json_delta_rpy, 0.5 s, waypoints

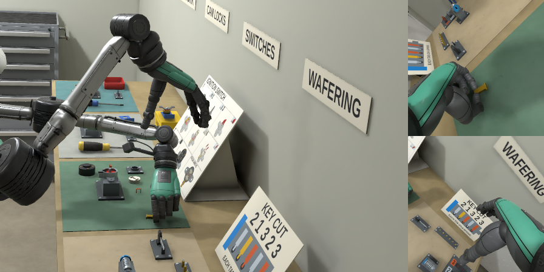R 456 -434 360, 0 0 -100, 100 0 0, 96, tips 15 -12 123, 21 106 124, 4 106 125, -13 107 122, -28 104 102. L 558 -148 -5, 1 0 -100, 40 92 0, 0, tips 18 -35 105, 19 -56 107, 7 -44 71, -10 -40 63, -21 -39 57. Base. Camera -86 -1634 762, 43 85 -31, 90 -44 7

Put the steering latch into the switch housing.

{"right": {"position": {"x": 0.2, "y": 0.2, "z": 0.1}}, "left": {"position": {"x": -4.6, "y": 10.3, "z": 21.2}, "rotation": {"roll": 0.2, "pitch": 0.0, "yaw": 8.3}, "thumb": {"thumb_x": 0.4, "thumb_y": -3.2, "thumb_z": -1.4}, "index": {"index_x": 0.1, "index_y": 4.1, "index_z": -0.6}, "middle": {"middle_x": 0.0, "middle_y": -0.1, "middle_z": -5.0}, "ring": {"ring_x": 0.1, "ring_y": -0.9, "ring_z": -4.9}, "little": {"little_x": -0.3, "little_y": -1.1, "little_z": -3.9}}, "base": {"forward": -0.2, "left": 0.2, "turn_left": 0.0}}
